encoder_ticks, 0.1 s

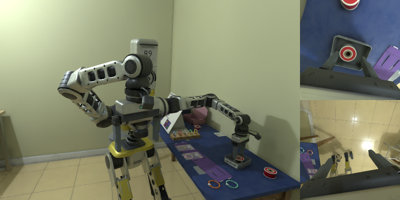R joints 140 34 -124 70 -52 103 -152, 475 -259 362, 0 0 -100, 0 -100 0, 110. L joints 108 83 -117 100 -89 79 18, 387 452 59, 2 -1 -100, 3 -100 1, 68. Torso joints 332. Base. Camera 873 -477 589, -82 53 -23, 54 84 1
3646,2437,639,2846,1455,3217,318,110,3280,2994,714,3188,1031,2950,2257,68,332,0,0,2048

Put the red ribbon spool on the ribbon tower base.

3644,2435,639,2844,1455,3217,317,110,3300,2955,751,3132,1059,3009,2238,68,332,0,0,2048
